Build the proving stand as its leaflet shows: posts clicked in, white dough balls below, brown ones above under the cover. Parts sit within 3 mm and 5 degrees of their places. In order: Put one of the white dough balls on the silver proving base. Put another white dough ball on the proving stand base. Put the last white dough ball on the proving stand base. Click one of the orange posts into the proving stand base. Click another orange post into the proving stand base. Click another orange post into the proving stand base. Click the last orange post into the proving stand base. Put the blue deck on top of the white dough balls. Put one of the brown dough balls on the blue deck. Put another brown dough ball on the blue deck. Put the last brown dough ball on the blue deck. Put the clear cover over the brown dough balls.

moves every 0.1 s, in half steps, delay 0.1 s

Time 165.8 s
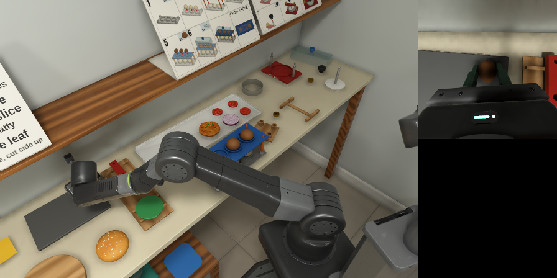C544 R368727422457582537566500575040e473639378

R516468501500496500500
R532468504500494500500
R554468508500492500500
R574468509498488498500
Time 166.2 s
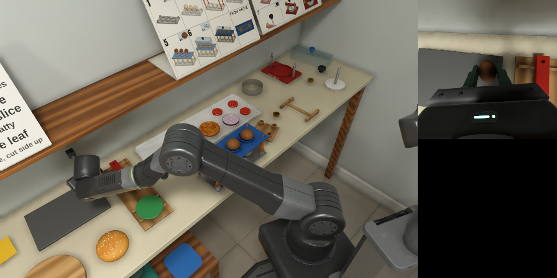C544 R374720422456582536563500578040e479630379

R587468512498484498500
R595468512498482498500
R599468513498482496500
R599468513498484496500
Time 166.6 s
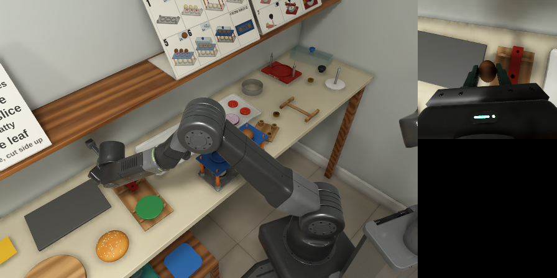C544 R397713426453584528550500586040e494613381

R599470513498484496500
R601470513498482498500
R601470513498482498500
R601470513500482498500
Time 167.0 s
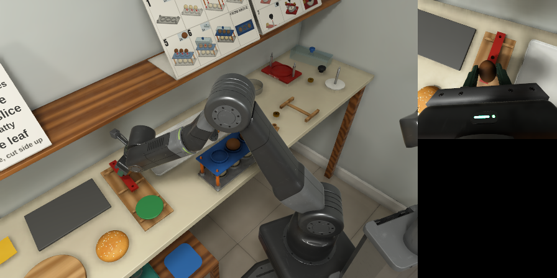C544 R419706428450584520538500592040e510600383

R599472513500482498500
R599474515500482498500
R597474512500484500500
R597474512500484500500
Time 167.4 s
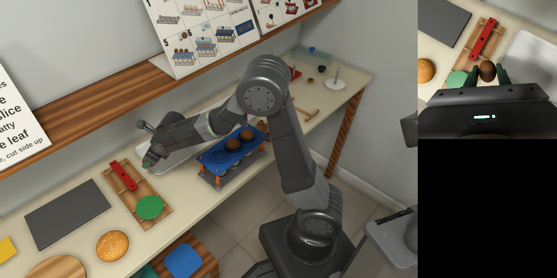C544 R438701431448584515527500596040e528591384

R597476512500484500500
R597478512500484500500
R597478512500482500500
R599478513500482500500
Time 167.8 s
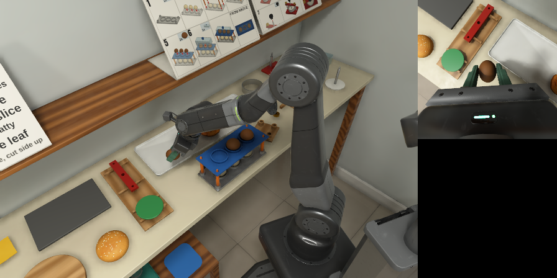C544 R463696434446584507513500599040e544585382

R601480513500484502500
R601484513498484502500
R595488512498484502500
R587492512500484502500
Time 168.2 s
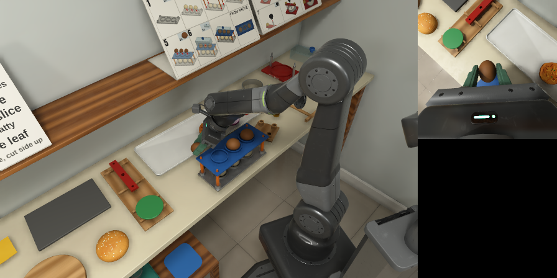C544 R482693436443582501502500600040e557583379

R576504509500486502500
R558514508500490500500
R536522506500494500500
R518524503
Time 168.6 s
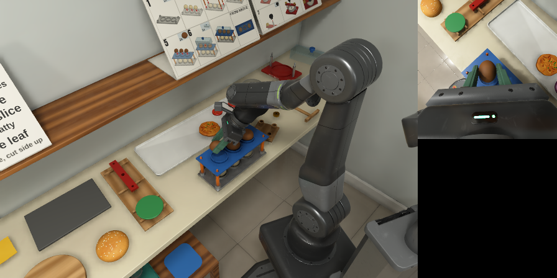C544 R495695438442582497494500600040e560583379

R506518500
R502508500
hold
R502500500
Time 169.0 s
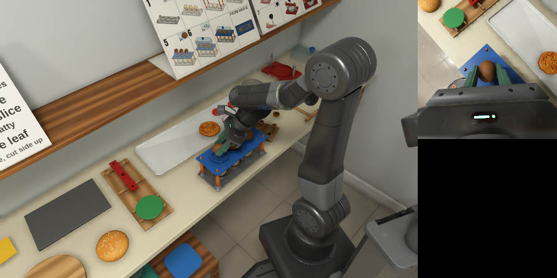C544 R496698438442582496494500600040e559583381

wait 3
R500500498
hold
R500500500
R500500500
R500500500
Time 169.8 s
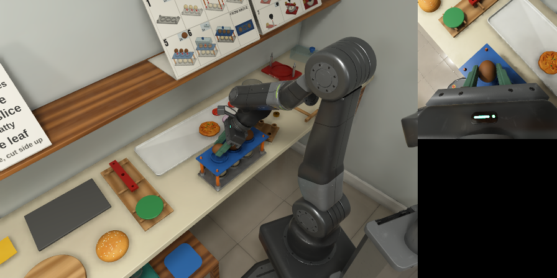C544 R495698438443582496494500600040e559583381

hold
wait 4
R502506498
R502514496
R502518496
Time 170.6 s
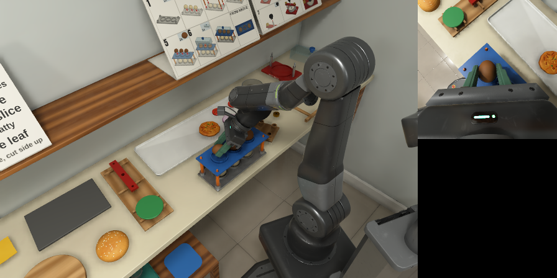C544 R496700438443582497494500600040e558583382

R502516498
R500514500
R500512500
hold
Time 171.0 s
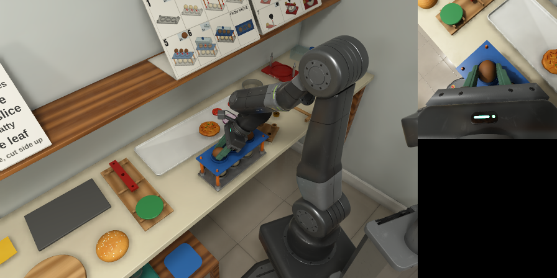C544 R496704438443582497494500600040e556584385

hold
hold
R502500500500498500519
hold
hold
